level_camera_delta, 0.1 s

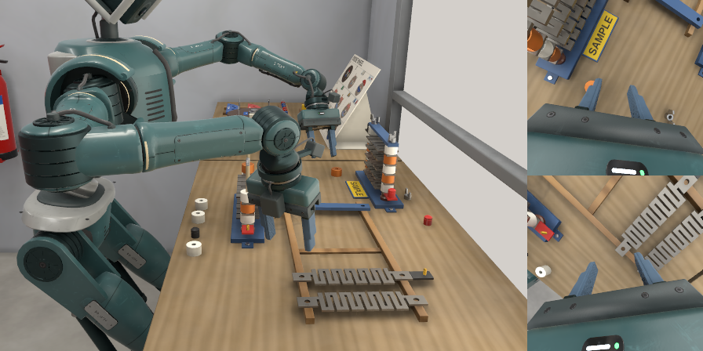R 49 394 792, 14 96 24, 85 0 -53, 66. L 171 418 1363, 13 87 -48, -96 0 -26, 46. Base. Camera 490, 0 34 94, 100 -1 0

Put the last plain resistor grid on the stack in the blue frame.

R517509489495519503500 L533513514500498500500 B500500500
